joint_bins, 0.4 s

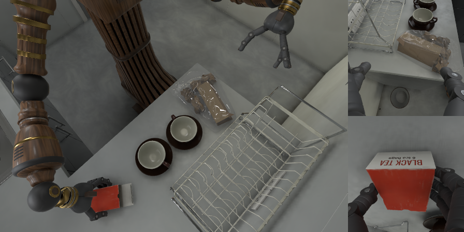R joints 20 48 59 -121 79 9, 549 -609 32, 25 18 -95, -83 55 -11, 81, tips 0 -53 145, 23 47 147, 0 46 147, -23 45 147. L joints 32 12 88 63 -103 23, 621 142 216, 11 -76 -64, -99 -9 -7, 119, tips 0 69 145, 23 -98 133, 0 -68 147, -23 -103 129. Torso joints 777. Camera 755 -364 781, -31 21 -93, 70 71 -7

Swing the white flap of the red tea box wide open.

124 135 142 134 134 137 244 128 115 128 128 144 128 128 145 128 128 145 128 127 128 129 128 128 128 240 128 128 128 128 128 128 128 128 128 128 128 128 128
